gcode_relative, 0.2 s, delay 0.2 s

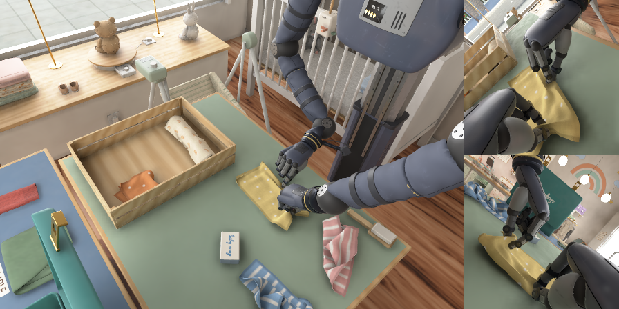R 320 -29 819, 54 4 -84, 84 6 55, 0, tips 14 41 125, 17 50 125, 6 44 66, -10 42 59, -21 41 54. L 382 62 828, 0 1 -100, 12 99 1, 0, tips 15 -49 123, 15 -64 125, 7 -45 63, -11 -43 56, -22 -42 51. Base. Camera 872 328 1604, -46 -51 -72, -76 65 3

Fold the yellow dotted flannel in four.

T1 G91 G1 X0.0 Y0.0 Z0.0 A0.0 B0.0 C0.0 S0.3
T1 M100 (index) -0.1 -0.9 -0.5
T2 G91 G1 X-1.3 Y-8.0 Z11.3
